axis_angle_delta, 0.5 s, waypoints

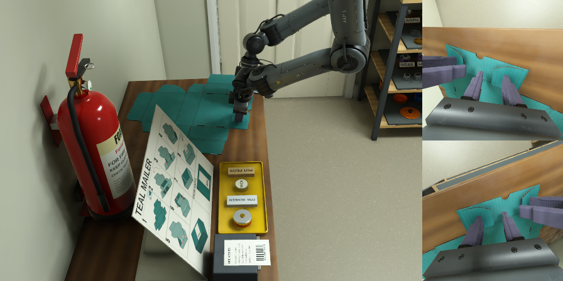R 293 -81 31, 17 36 -92, -4 93 36, 42. L 293 17 31, 16 -36 -92, 3 93 -36, 42. Base. Camera 99 1301 1025, 18 -74 -65, -98 -18 -7

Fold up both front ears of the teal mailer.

right position: 3.6 -2.5 6.9; rotation: -0.99 0.12 -0.06 6.1; gripper: 6.4
left position: 3.6 2.5 6.9; rotation: 0.99 0.11 0.07 6.2; gripper: 6.3
